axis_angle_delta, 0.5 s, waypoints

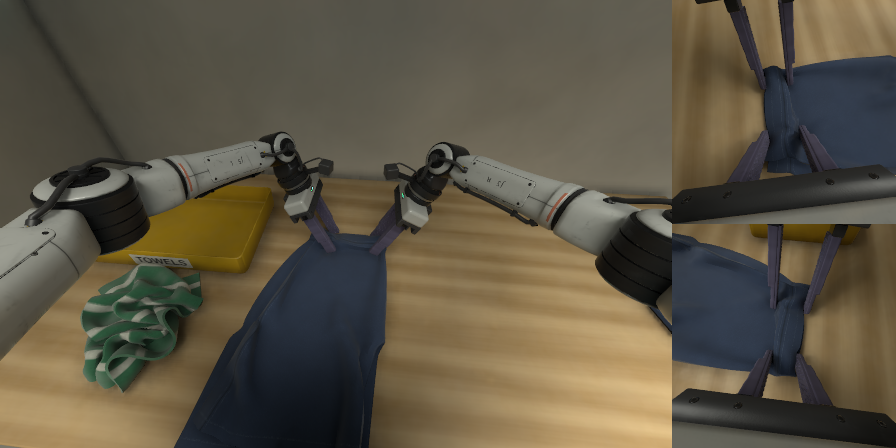R 593 -49 819, -3 42 -91, 100 -3 -5, 42. L 596 63 818, -6 -42 -90, -100 4 5, 56. Base. Head 6 45. Camera 150 8 1314, 71 7 -70, 10 -100 0

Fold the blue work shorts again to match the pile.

right position: -1.0 -0.1 -0.2; rotation: -0.10 1.00 0.00 0.5; gripper: 2.7
left position: -1.0 -0.1 -0.2; rotation: 0.35 0.94 -0.04 1.0; gripper: 2.7
base: 0.0 0.0 0.0
